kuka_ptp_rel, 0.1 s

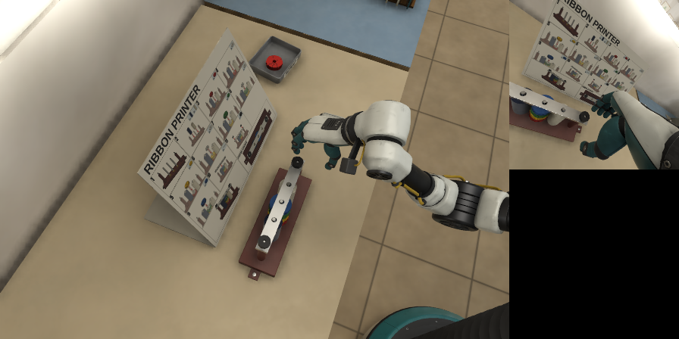R joints 42 27 99 8 -103 26, 554 -427 171, 0 0 -100, 85 -52 0, 61, tips 15 8 124, 21 85 125, 4 85 125, -12 85 121, -28 87 110. Torso joints 300. Base. Camera 705 56 977, -2 -48 -88, -100 -3 5

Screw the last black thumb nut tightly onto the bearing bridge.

PTP_REL {A1 -1.47, A2 2.45, A3 2.49, A4 4.70, A5 0.18, A6 -0.93}
GRIP(61.8)
